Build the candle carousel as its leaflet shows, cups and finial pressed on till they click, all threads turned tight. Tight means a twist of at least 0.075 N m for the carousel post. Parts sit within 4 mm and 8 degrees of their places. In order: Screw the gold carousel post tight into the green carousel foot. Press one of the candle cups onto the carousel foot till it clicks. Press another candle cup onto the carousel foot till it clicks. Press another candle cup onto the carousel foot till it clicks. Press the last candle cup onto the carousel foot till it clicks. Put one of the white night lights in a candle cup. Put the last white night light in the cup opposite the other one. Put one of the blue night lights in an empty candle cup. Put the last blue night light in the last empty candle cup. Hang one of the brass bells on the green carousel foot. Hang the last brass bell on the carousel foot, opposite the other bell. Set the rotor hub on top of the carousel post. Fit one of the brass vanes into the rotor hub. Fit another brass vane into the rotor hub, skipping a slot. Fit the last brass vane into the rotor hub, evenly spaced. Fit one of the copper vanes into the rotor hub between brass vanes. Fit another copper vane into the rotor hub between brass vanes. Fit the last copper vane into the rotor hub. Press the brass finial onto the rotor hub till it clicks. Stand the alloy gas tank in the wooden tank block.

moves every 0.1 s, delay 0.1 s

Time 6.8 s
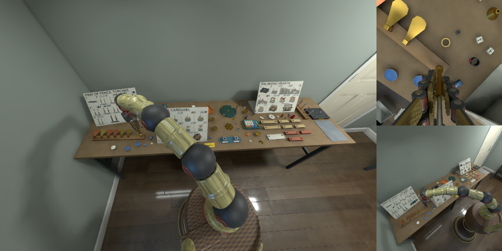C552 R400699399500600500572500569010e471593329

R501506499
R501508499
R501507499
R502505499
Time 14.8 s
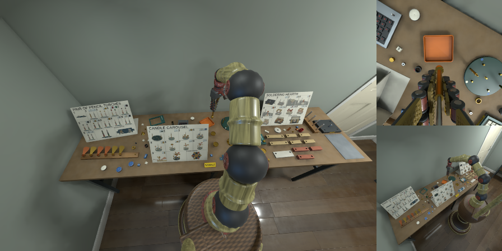C552 R554675429499600499584501555010e544562333

R563494511501502499500
R562494511501503499500
R561497510
R558508510500502499500
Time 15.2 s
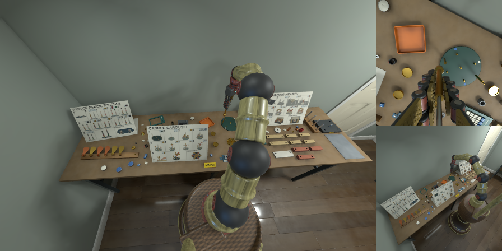C552 R581674433499600500586501552010e556567337

R551521509500503499500
R533534505
R515539502501501499500
R502534499
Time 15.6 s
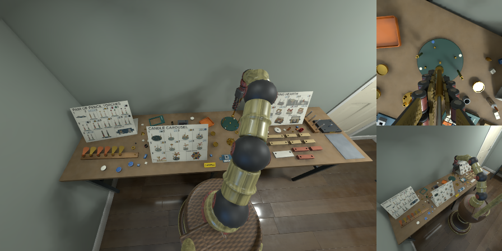C552 R599685437499600499587501549010e566577343

R498524498501501499500
R498515498501501500500
R499510498
R500506499
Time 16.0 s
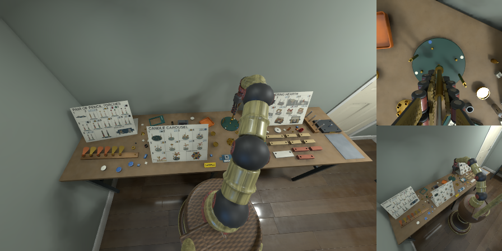C552 R600695437500600500588500548010e568582346

R499503499
hold
hold
hold
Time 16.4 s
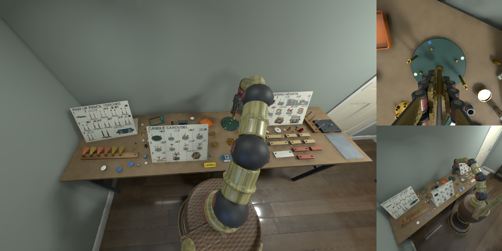C552 R599697437500600500588500548010e568583346

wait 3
R498498498
hold
R498497498
hold
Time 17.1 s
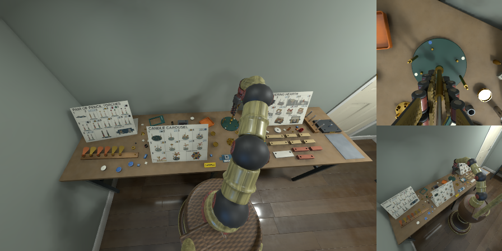C552 R599697437500600500588500548010e568583346

hold
hold
R500503497501500500500
R500507496
R500507495501500500500
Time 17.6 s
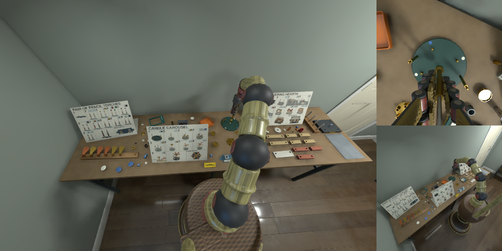C552 R599698437500600500588500548010e568583346

R500503497
R500500498501500500500
hold
hold
